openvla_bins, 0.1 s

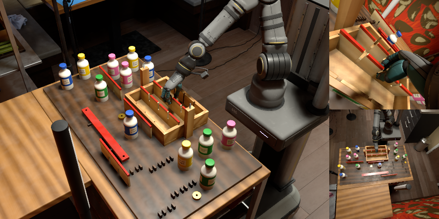R 27 -39 1360, -5 73 68, -84 34 -43, 16, tips 13 25 105, 20 54 106, 6 54 105. Base. Camera 977, 0 -73 -68

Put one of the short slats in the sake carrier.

128 123 122 128 128 128 52 128 128 128 128 128 128 128 128 128 128 128 128
